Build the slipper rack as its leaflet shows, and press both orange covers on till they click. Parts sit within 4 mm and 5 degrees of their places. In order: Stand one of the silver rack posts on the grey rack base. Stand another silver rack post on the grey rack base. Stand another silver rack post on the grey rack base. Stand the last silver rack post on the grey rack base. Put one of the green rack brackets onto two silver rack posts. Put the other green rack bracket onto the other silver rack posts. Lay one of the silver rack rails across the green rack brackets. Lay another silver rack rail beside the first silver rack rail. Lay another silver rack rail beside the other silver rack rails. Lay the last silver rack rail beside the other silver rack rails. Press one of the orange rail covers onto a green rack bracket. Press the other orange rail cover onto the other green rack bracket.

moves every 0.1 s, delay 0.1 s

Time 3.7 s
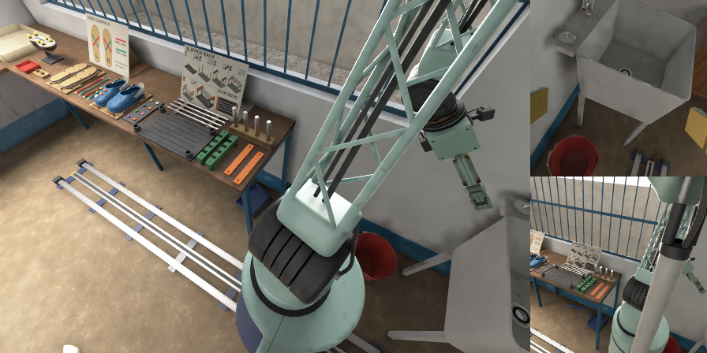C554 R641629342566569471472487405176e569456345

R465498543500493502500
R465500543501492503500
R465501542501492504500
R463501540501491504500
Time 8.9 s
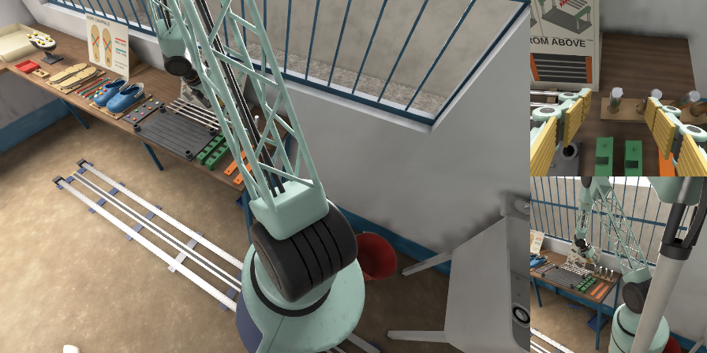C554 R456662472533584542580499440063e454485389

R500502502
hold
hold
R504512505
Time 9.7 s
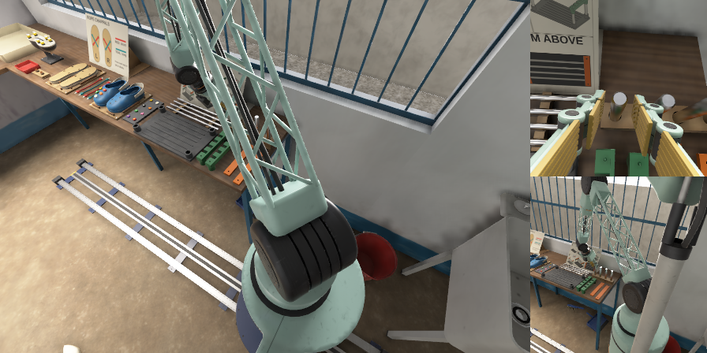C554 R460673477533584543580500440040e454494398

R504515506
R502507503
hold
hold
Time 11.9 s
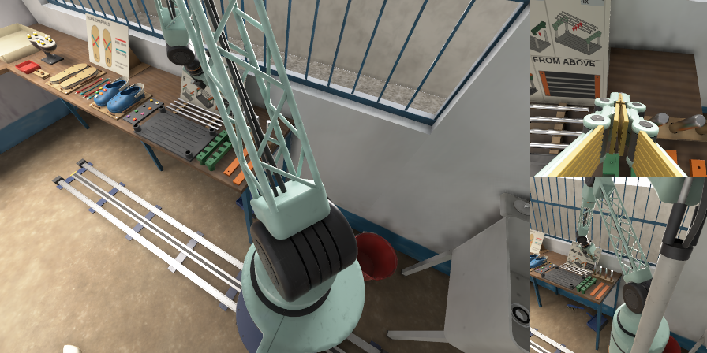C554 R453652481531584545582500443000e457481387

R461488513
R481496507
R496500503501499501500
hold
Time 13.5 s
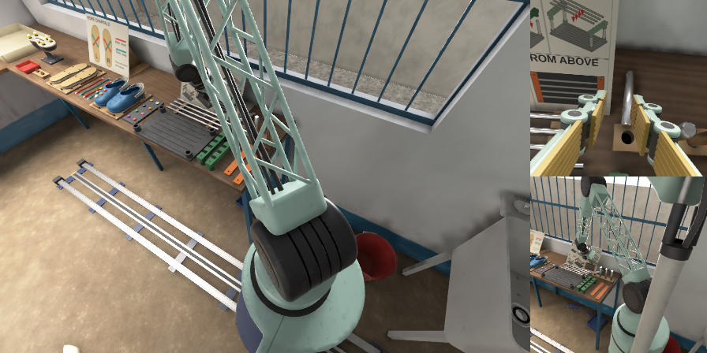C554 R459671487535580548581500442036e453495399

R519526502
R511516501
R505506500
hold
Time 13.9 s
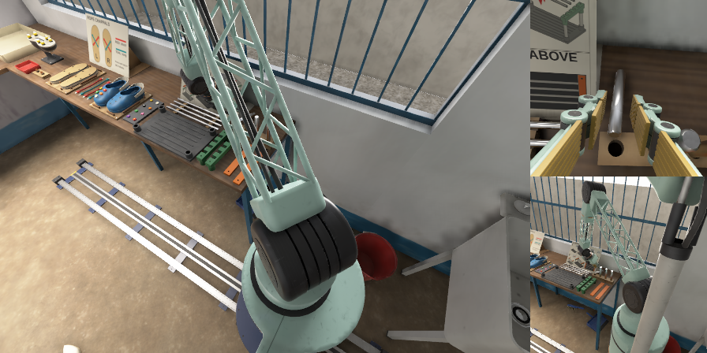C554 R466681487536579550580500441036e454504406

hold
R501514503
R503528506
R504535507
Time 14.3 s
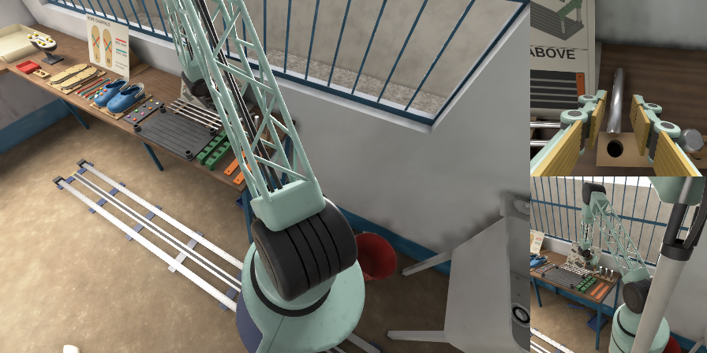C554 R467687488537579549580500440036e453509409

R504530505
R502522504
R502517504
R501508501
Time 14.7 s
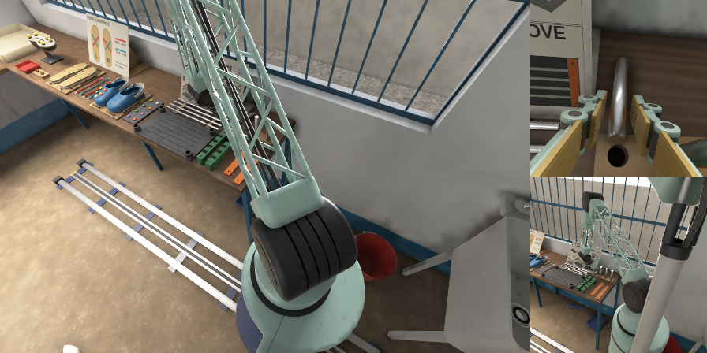C554 R468697491537579549580500440036e452518415

hold
hold
hold
R500500500500500500464
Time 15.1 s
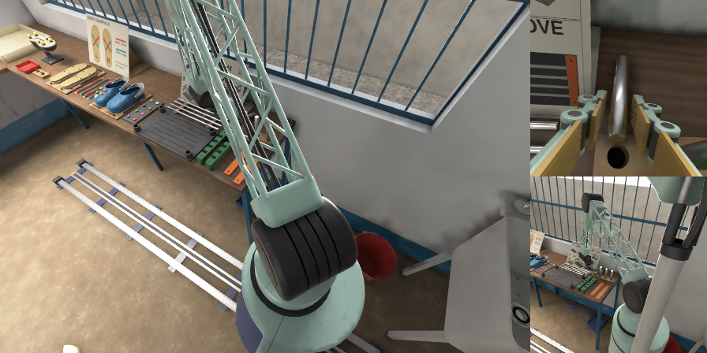C554 R468698491537579550580500441036e452519415

hold
hold
hold
hold
hold
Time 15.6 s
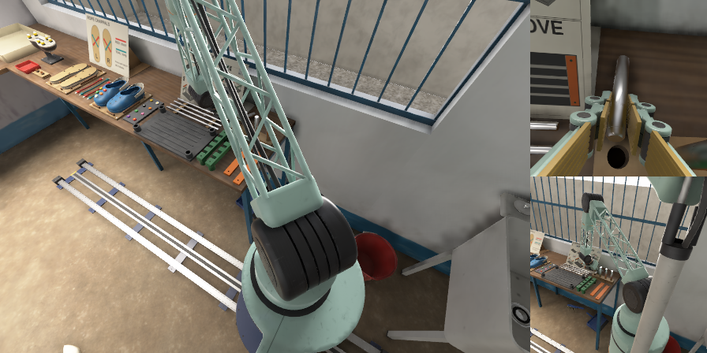C554 R468698491537579550580500441020e452519415

R500498500
R500487500
R500473500500501501500
R498456500500506504500
R496445501501511508500
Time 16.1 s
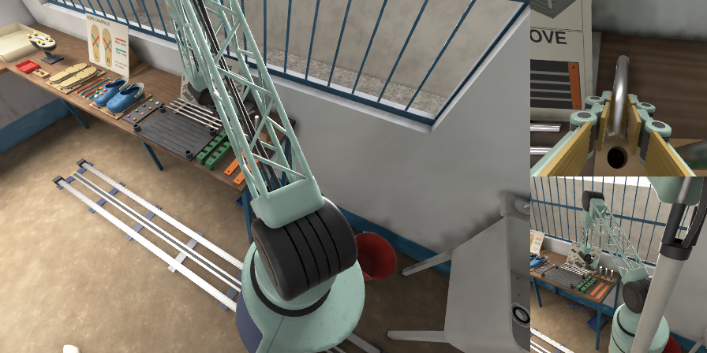C554 R468690490536579550580502440020e455510411

R492440502502516512500
R487441503503519515500
R479444505503522517500
R471449506503524518500
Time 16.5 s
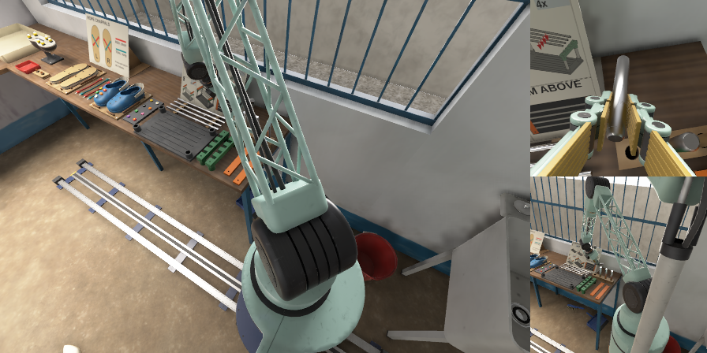C554 R465668491533582546565516425020e460494401

R461457509504525519500
R452467511505526520500
R445479513505527522500
R441489514506528523500
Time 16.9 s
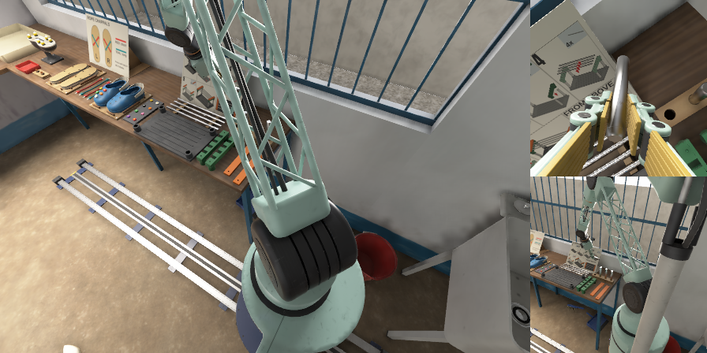C554 R446648495524588540521535409020e460485392

R440498514506528524500
R439503513507528524500
R440505514507528525500
R439505514507528525500
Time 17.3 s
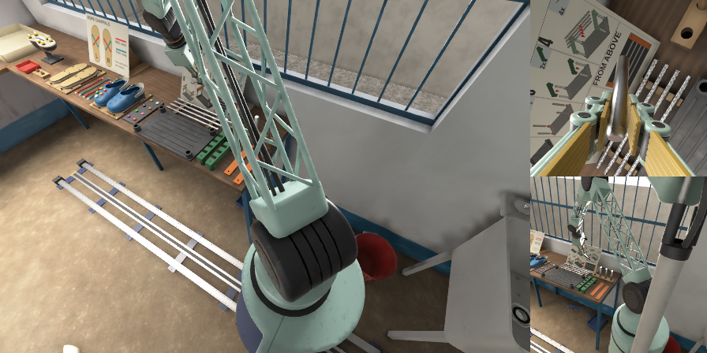C554 R421648501512591540468541415020e452490393

R440504513506527524500
R440504513506526523500
R442505513506525522500
R442505513506523521500
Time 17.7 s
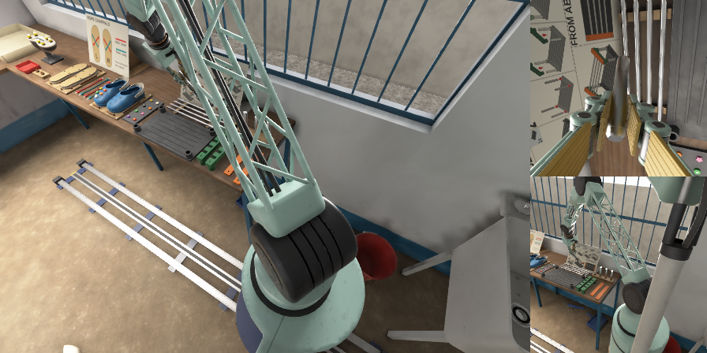C554 R396649506501590544426530440020e442497394

R442505513506522519500
R441506513506521518500
R441507513506519516500
R442509513506516514500
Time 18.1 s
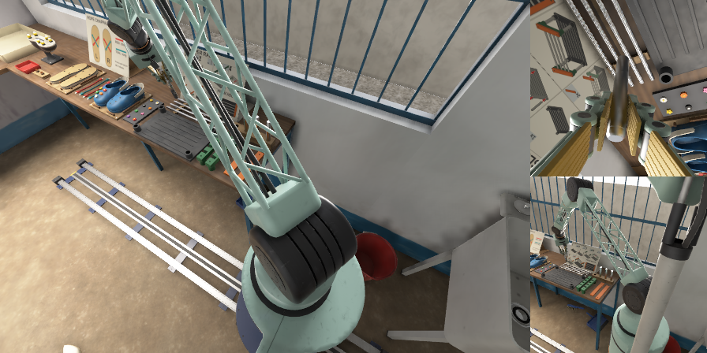C554 R375651511495586550407514466020e434504394

R453511511505511511500
R467512509504506507500
R482509505503502504500
R492505502
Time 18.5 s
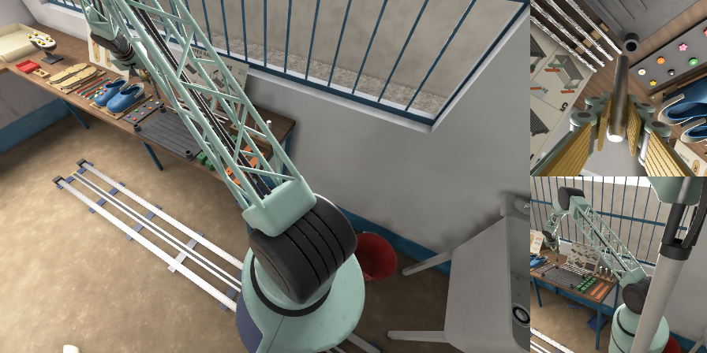C554 R356656515493583555401502485020e423516395

R499503500
R501501500
hold
hold
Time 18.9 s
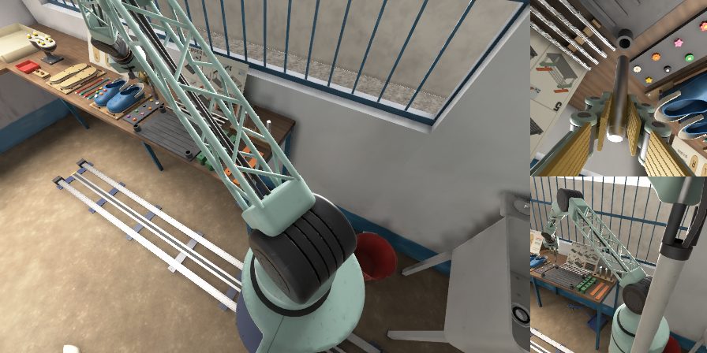C554 R354657516492582557401500485020e422517395

R500513500
R500526500
R500531501500500501500
R500525500
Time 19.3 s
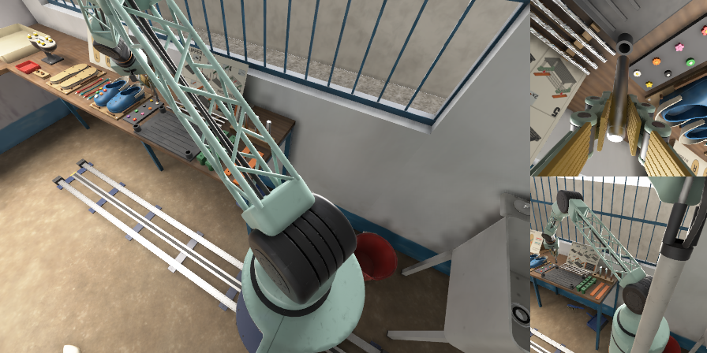C554 R354664516492582556401500485020e420522397

R501520499
R500519500
R500516500
R499515500500500500500
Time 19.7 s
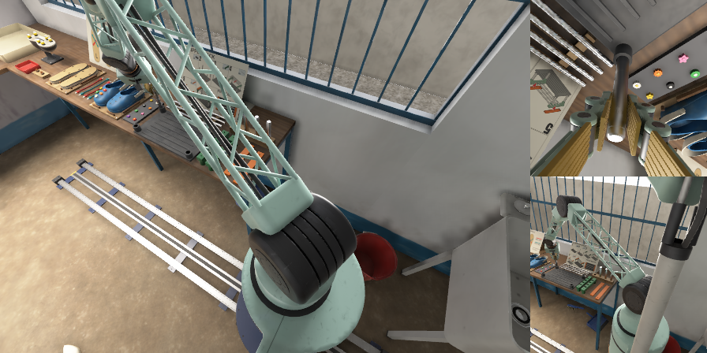C554 R354673516491582556401500485020e418527399

R500513500
R500510500
R500505500
hold
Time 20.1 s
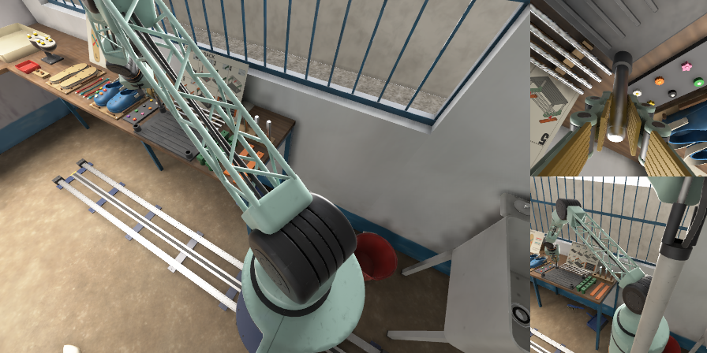C554 R354677516492582556401500485020e418530400

hold
R500500500
hold
hold
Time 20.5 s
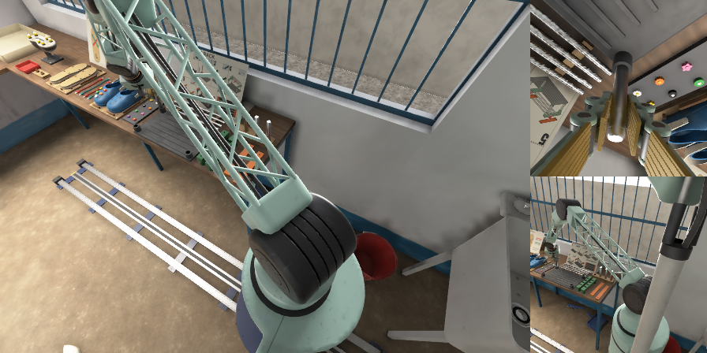C554 R354677516492582556401500485020e418530400

hold
R500500500500500500519
hold
hold
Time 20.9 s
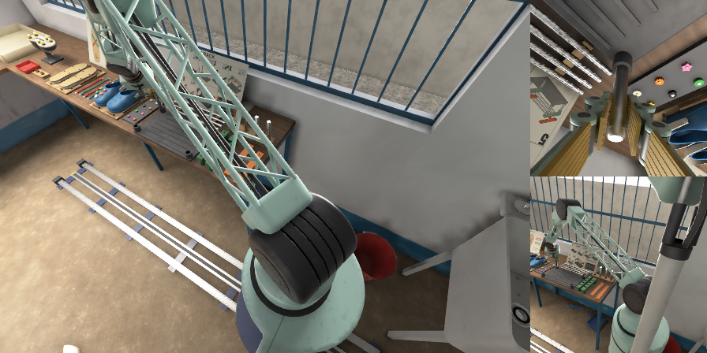C554 R354677516492582556401500485032e418530400

hold
R500498499
R501493497
R501487495
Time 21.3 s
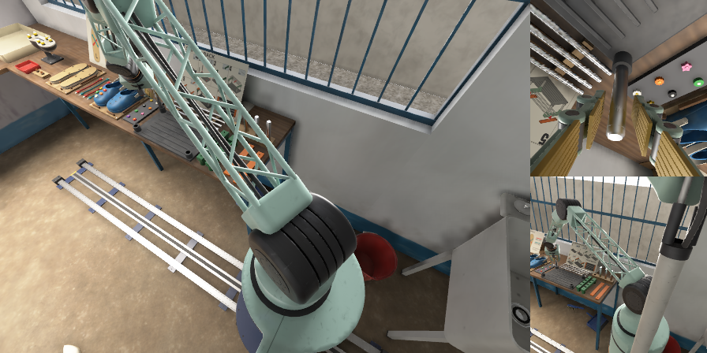C554 R354677516492582556401500485039e418530400

R501481493
R502475491499498499500
R503466488499494496500
R508459485498490492500
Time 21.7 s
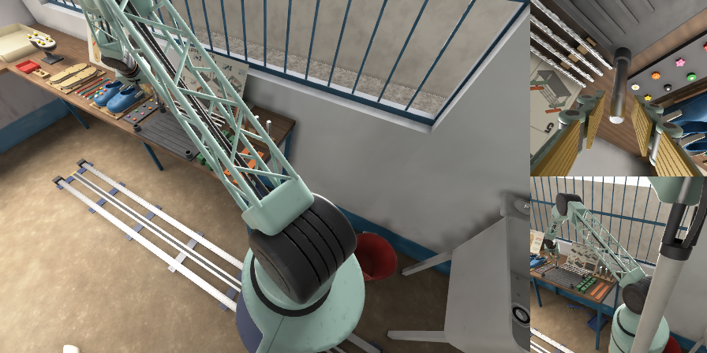C554 R355668512491582556402501483039e419523397

R516460481497487489500
R526469480496484488500
R537484480495481486500
R546496481495479484500
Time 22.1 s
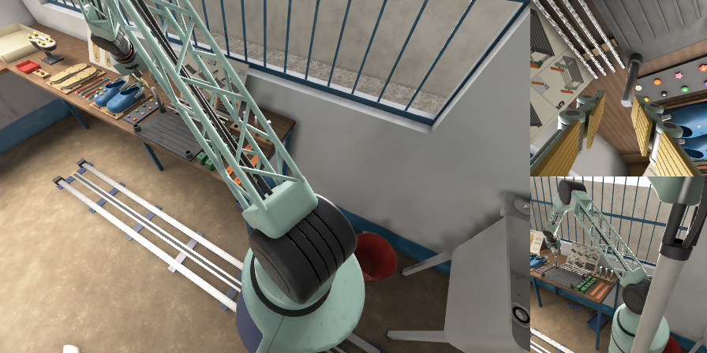C554 R362653505492585552409515462039e426507391

R551503481494477482500
R554506481494474480500
R555507480493472479500
R556507480493471477500
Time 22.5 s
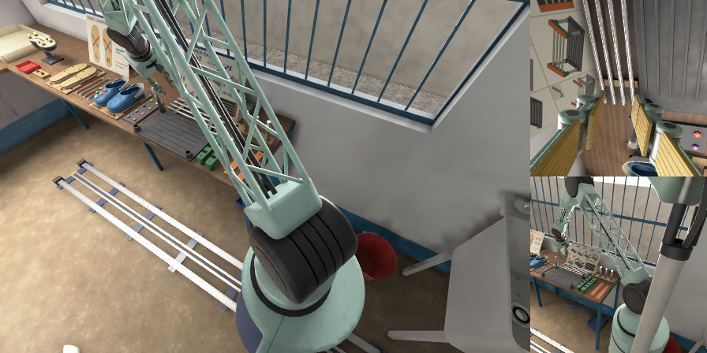C554 R387654495497590544440534428039e438496389

R557506480493471476500
R556506480494470476500
R557506480494469476500
R557506480493469476500
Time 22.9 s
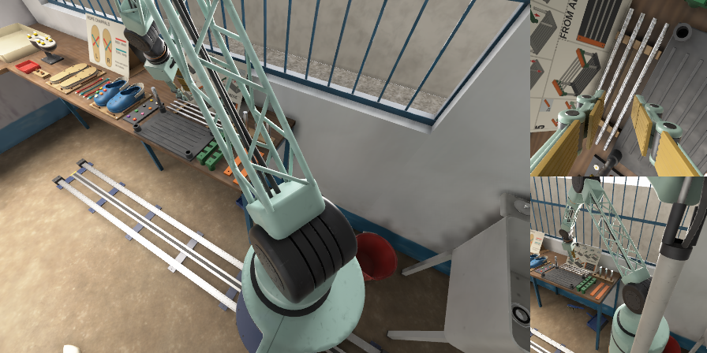C554 R407656487507592539484540410039e444491389

R557506480493470475500
R558507480494471476500
R558507480495472477500
R559506480495474478500
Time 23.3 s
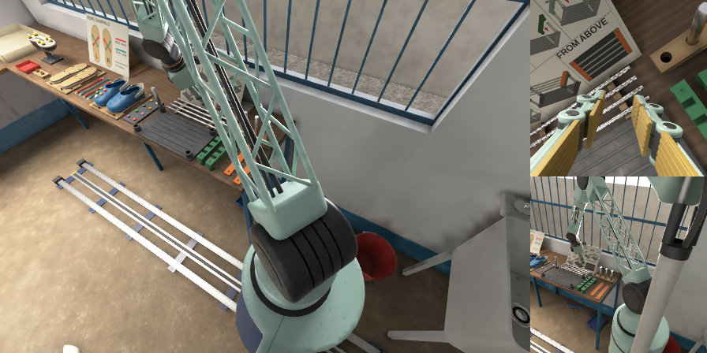C554 R434659478520590539543527414039e451485388

R559506479495475479500
R559506479496477481500
R558506480496480483500
R553505482497485486500
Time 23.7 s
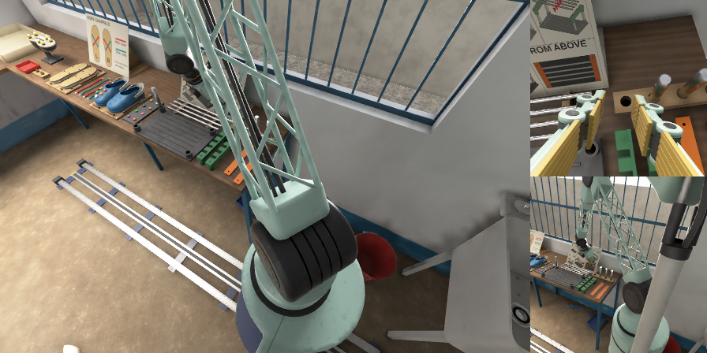C554 R459661469528586543575508434039e458482388

R540505486498491490500
R525504491
R511502495499500497500
R504501499
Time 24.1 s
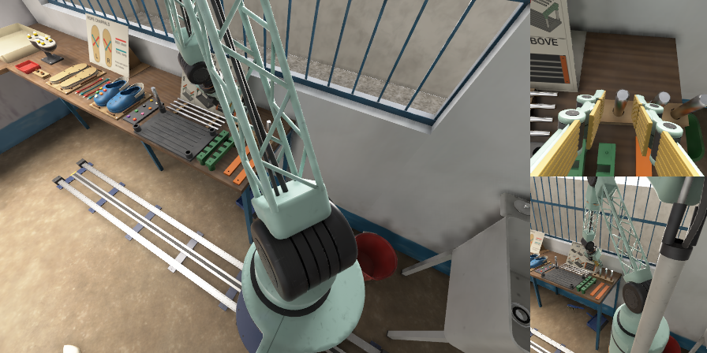C554 R470662464531584544581501442039e462481389

hold
hold
hold
R503512504
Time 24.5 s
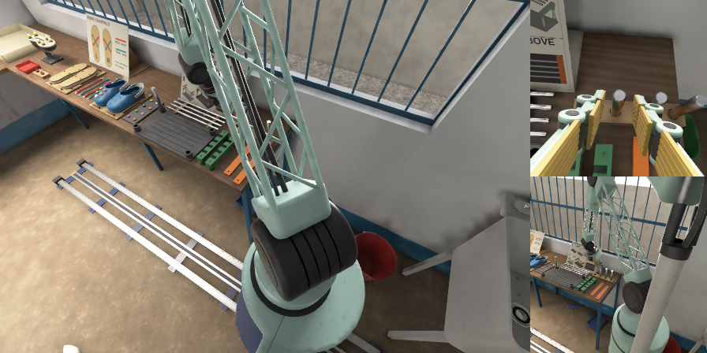C554 R471663464532584544581500441039e462481389

R507524508500501499500
R508529511
R507525509
R506519507
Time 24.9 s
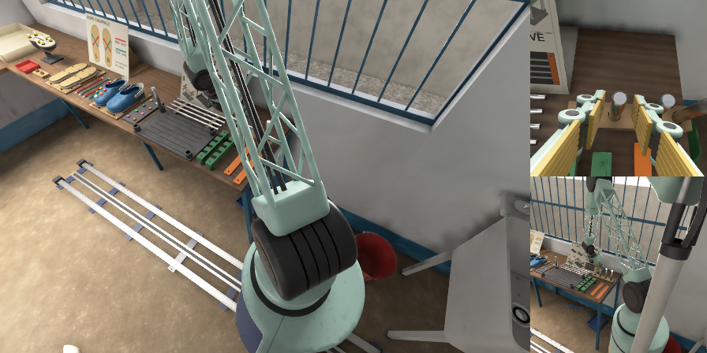C554 R473672468533584543580499440039e461488396

R504514506
R502507502
hold
hold
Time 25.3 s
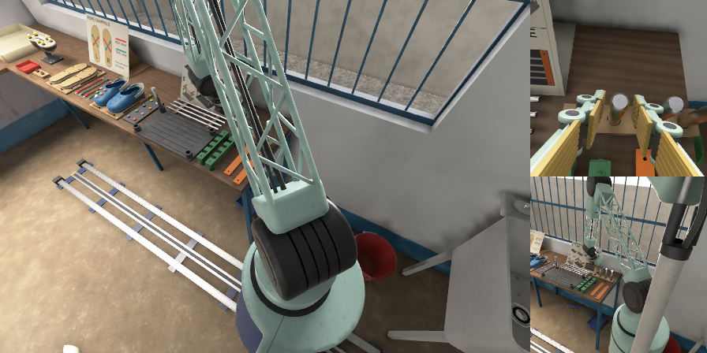C554 R475677469533584543580499440039e461493401

hold
R500500500500500501460
hold
R500500500500500500500
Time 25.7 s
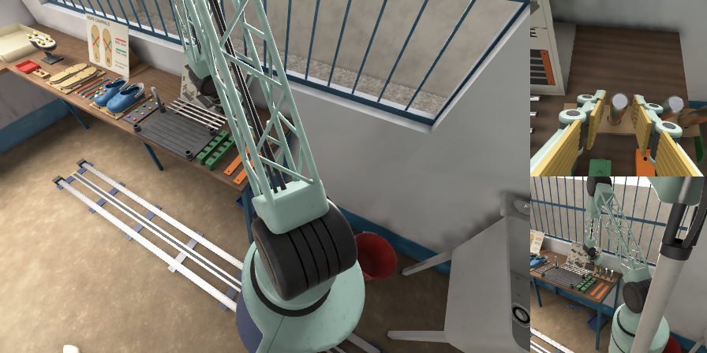C554 R475677469533584543580500440033e461493401

hold
hold
hold
R500493500
R500480501
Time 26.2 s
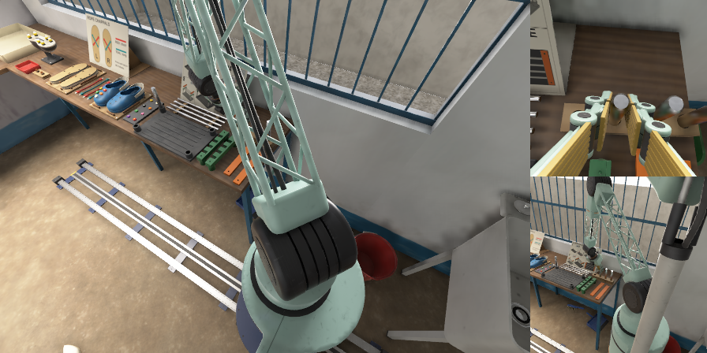C554 R475677469533584543580500440020e461493400

R500467500
R500460500
R498461500
R493467500500499500500
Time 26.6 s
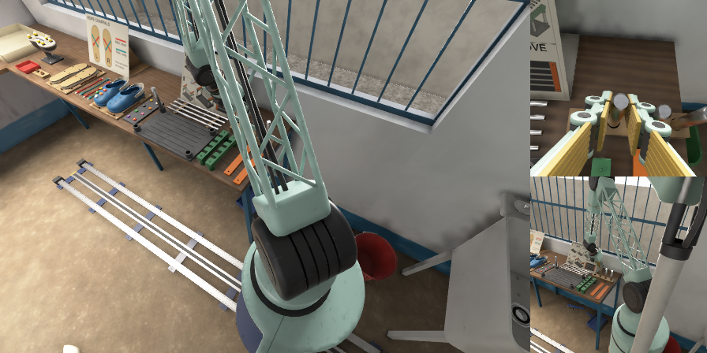C554 R474663470532584544581500441020e466481390

R482473501500498499500
R467475502500497499500
R455479502500496499500
R449486503500495500500
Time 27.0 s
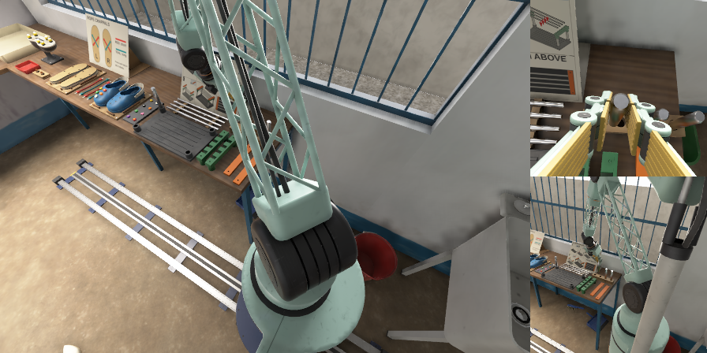C554 R465651470531584545583499444020e462475382

R447492504501494500500
R446494503501494501500
R445496503501493501500
R445498503500492501500
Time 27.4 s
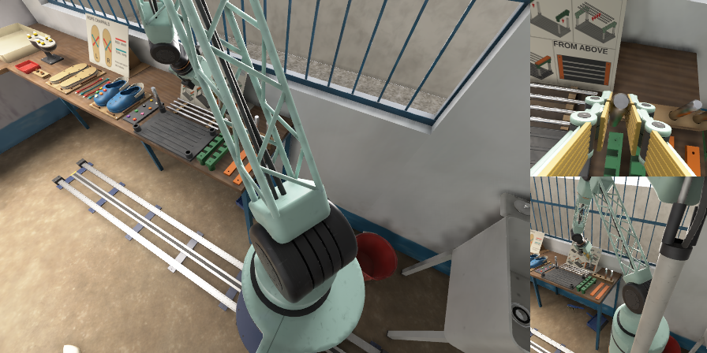C554 R442647471528584547587499450020e451477378

R446499503500492501500
R447498503501491502500
R446497504501491502500
R446498504500491502500
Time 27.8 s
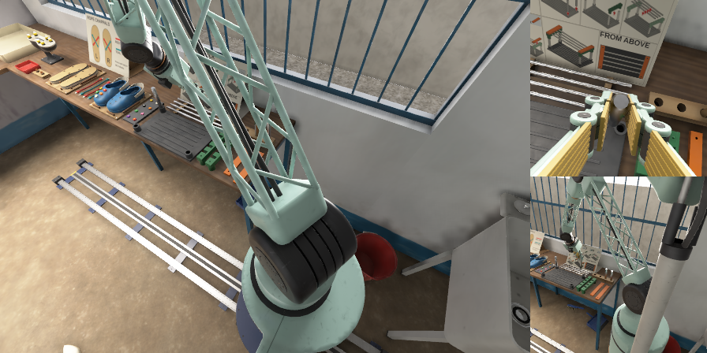C554 R422647472524584549591498458020e444480376

R446499503500491501500
R446498503501491501500
R446498503501491502500
R446499504501491502500
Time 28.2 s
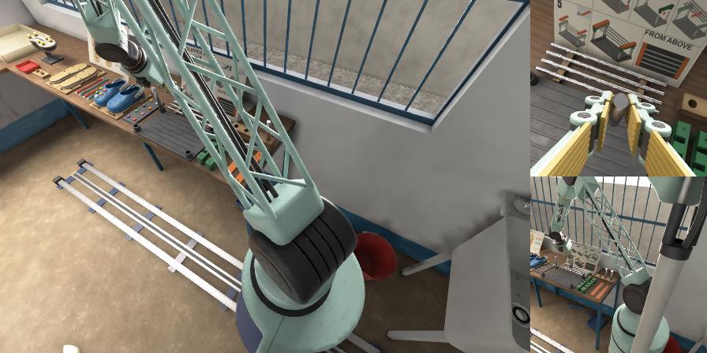C554 R396646474517584551596498471020e432486373

R446498504501491502500
R446498504501491502500
R445498503501492502500
R446498504501492502500
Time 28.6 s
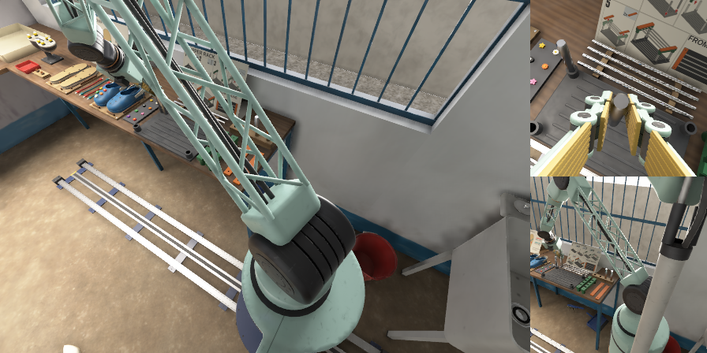C554 R375646475512584553598498481020e425490372

R446499503501492501500
R447501504501493502500
R446504504502494502500
R446507505502494502500
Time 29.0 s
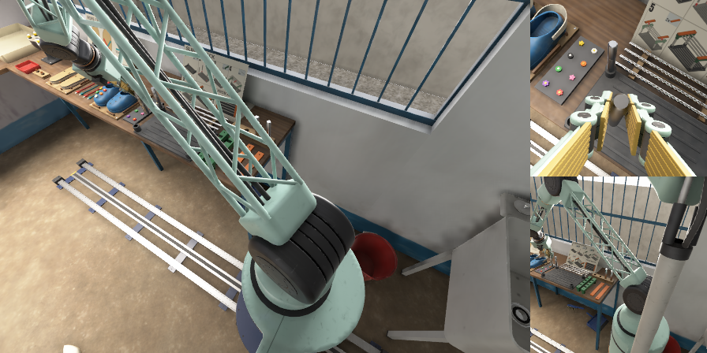C554 R349646476506585553600499491020e412501371

R453512504502495502500
R466517503501496502500
R480516503502497502500
R492512502
